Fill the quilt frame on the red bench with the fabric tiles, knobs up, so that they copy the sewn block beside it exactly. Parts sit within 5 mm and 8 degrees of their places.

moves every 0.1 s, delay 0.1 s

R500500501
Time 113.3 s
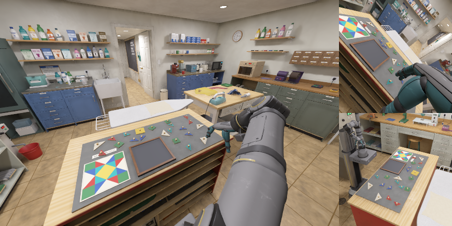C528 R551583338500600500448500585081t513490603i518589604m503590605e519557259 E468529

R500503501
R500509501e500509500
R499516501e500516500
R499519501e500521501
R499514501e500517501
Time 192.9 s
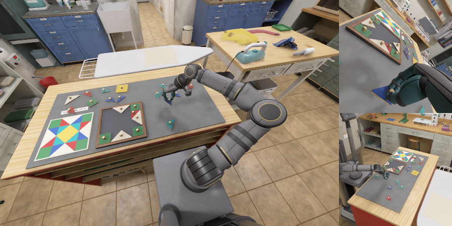C554 R497625364498600500401498515007t513528605i518547606m504548605e578577306 E486554

R458499492500526501500
R458500493500526501500
R458500492500526500500
R459501492500526500500
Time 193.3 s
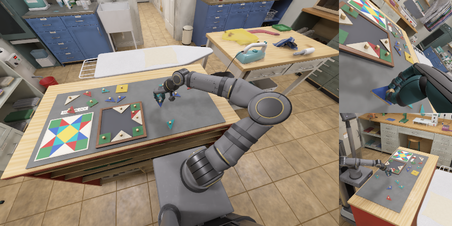C554 R484624361498600501409498542007t513528605i518547606m504548605e568564302 E486554

R459501492500526500500
R459501493500526500500
R459502493500526500500
R459501493500526501500e433483475
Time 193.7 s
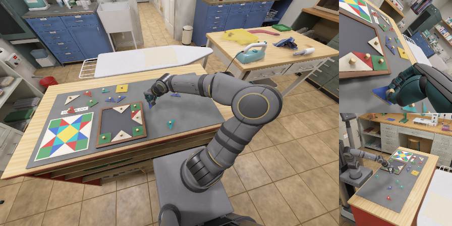C554 R472625359499600501424499565007t513528605i518547606m504548605e549551295 E486554

R459500492501526501500e447492485
R459498493501526501500
R459498493501526501500
R458500493501527501500
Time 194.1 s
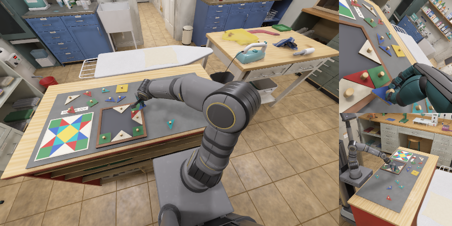C554 R459625356499600501445499584007t513528605i518547606m504548605e531547289 E486554

R458501493501527501500
R460502493501525500500
R464502494501523500500
R471502494501519500500
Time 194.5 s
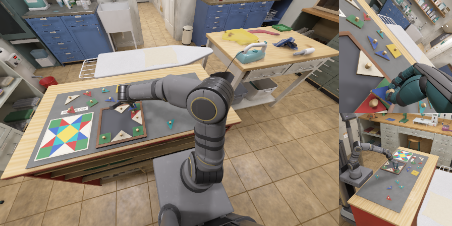C554 R447625354500600502471498596007t513528605i518547606m504548605e523550297 E486554

R478501495501515501500
R486500497
R493500499
hold
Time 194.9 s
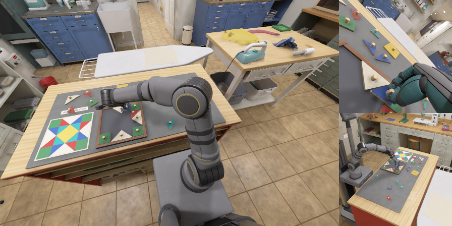C554 R439626352500600503489497599007t513528605i518547606m504548605e515554302 E486554

hold
R501499500500500500500
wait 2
R501506501498499499500
R501513501497498499500
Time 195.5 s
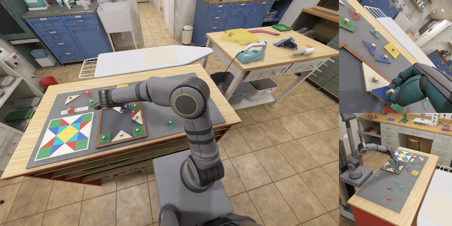C554 R438626352500600503490497599007t513528605i518547606m504548605e514554303 E486554

R501518501497497499500
R501518501498498499500
R502514504
R502509507
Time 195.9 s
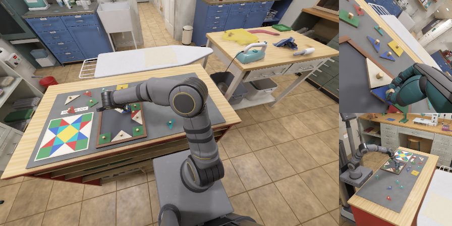C554 R438631352501600500488500599007t513528605i518547606m504548605e514556304 E486554

R502505508
R501503507t500503499i500498500
Rt500501500i500499500
Rt500499500i500501500m500501500
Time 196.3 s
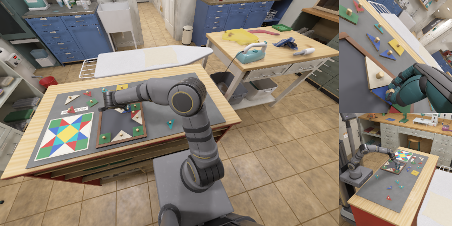C554 R438633354501600500488500599007t512528605i518548606m504548605e513557306 E486554

R501500501t500499500m500502500
Rt500498500i500502500m500503500
Rt500498500i500503500m500503500
Rt500495500i500507500m500505500
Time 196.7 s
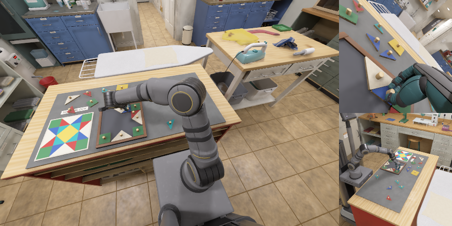C554 R438633354501600500488500599011t512526605i518549606m504551605e513557306 E486554

Ri500507499m500505500
hold
Rt501499499
hold
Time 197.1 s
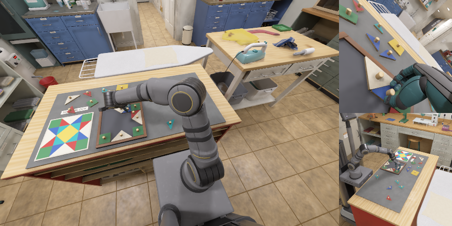C554 R438633354501600500488500599022t512522605i518556605m504556605e513557306 E486554

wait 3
R501493500t500501500
R502487501
R505483504500498500500
R510484510500495500500e513495498
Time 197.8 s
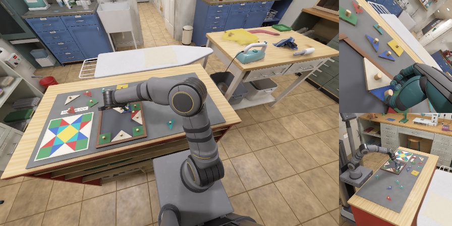C554 R438631354501600500487500599021t513523604i518557605m504556605e513557306 E486554

R518487519500491500500e520494499
R526490527500487501500
R534493536500483501500
R541495542500480501500
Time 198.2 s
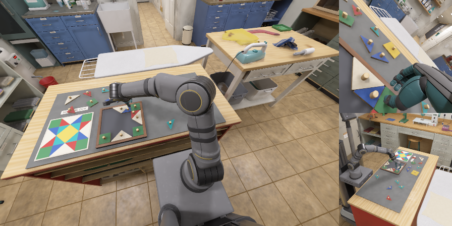C554 R443627360501600500478500598021t513523604i518557605m504556605e518555305 E486554

R545496547501478501500
R546496549501477501500
R547497549501476501500e543514522
R547498549501476501500e547523529
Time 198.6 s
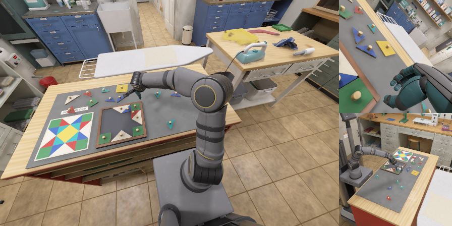C554 R456626374500600500456500590021t513523604i518557605m504556605e529554307 E486554

R547499550501476501500e550532533
R547500550501476501500e548539534
R547502550501476501500e543546534
R547503549501477500500e536550532
